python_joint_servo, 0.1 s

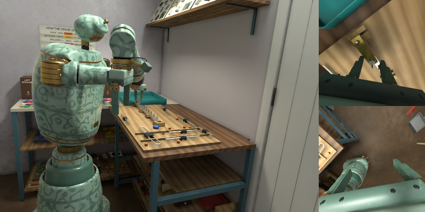R joints 97 -24 60 114 9 162 16, 412 -390 271, 0 0 -100, 0 -100 0, 110. L joints 108 118 -102 107 117 -102 94, 249 612 90, 0 0 -100, 96 -29 0, 42. Torso joints 251. Base. Camera 614 -1061 440, -11 97 -23, 99 13 6
right.servo_j([1.699, -0.424, 1.039, 1.994, 0.152, 2.830, 0.286])
right.gripper.move(0.110)
left.servo_j([1.889, 2.061, -1.789, 1.864, 2.037, -1.777, 1.638])
left.gripper.move(0.042)
torso.move(0.251)
base.move(0.000, 0.000, 0.000)

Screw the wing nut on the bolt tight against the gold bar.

right.servo_j([1.696, -0.424, 1.039, 1.993, 0.154, 2.831, 0.286])
left.servo_j([1.871, 2.058, -1.781, 1.864, 2.038, -1.766, 1.829])
left.gripper.move(0.002)
